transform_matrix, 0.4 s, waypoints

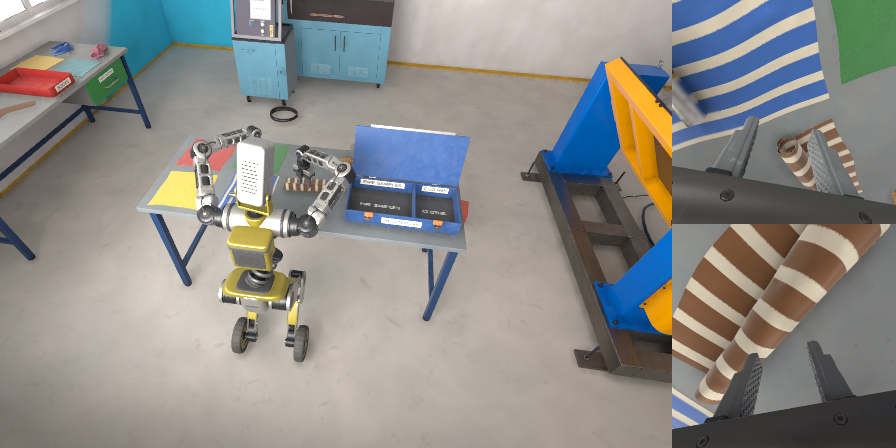R 461 -124 62, 0 0 -100, -50 -87 0, 46. L 503 98 123, 0 -17 -99, 81 -57 10, 50. Base. Camera -1032 -460 1386, 68 7 -73, 13 -99 2
right matrix: 0.867 -0.498 0.003 0.461 -0.498 -0.867 0.003 -0.124 0.001 -0.004 -1.000 0.062; gripper: 0.046
left matrix: 0.582 0.813 -0.003 0.503 0.801 -0.574 -0.170 0.098 -0.140 0.096 -0.985 0.123; gripper: 0.050
base: 0.000 0.000 0.000

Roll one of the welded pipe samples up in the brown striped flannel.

right matrix: 0.867 -0.498 0.002 0.462 -0.498 -0.867 0.003 -0.123 0.001 -0.004 -1.000 0.055
left matrix: 0.582 0.813 -0.004 0.503 0.801 -0.574 -0.170 0.098 -0.140 0.096 -0.985 0.122
